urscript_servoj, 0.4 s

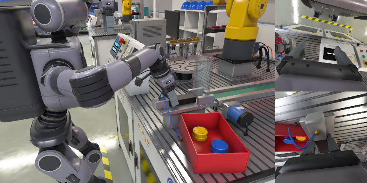R joints 128 69 -117 116 -91 76 -135, 452 -340 112, 37 0 -93, 0 100 -1, 40. L joints 150 -3 -95 68 -30 103 -104, 275 -52 355, 0 0 -100, 0 100 0, 94. Torso joints 354. Camera 136 -955 468, 25 87 -42, 96 -29 -3
servoj([2.2260, 1.2073, -2.0493, 2.0174, -1.5816, 1.3330, -2.3598]) # right
rq_move(145) # right
servoj([2.6183, -0.0552, -1.6613, 1.1937, -0.5318, 1.8029, -1.8080]) # left
rq_move(0) # left
set_torso([0.354])

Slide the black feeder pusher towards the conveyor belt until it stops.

servoj([2.1651, 1.1077, -2.0344, 1.8700, -1.5615, 1.2826, -2.4102]) # right
rq_move(173) # right
servoj([2.6169, -0.0548, -1.6620, 1.1929, -0.5326, 1.8032, -1.8094]) # left
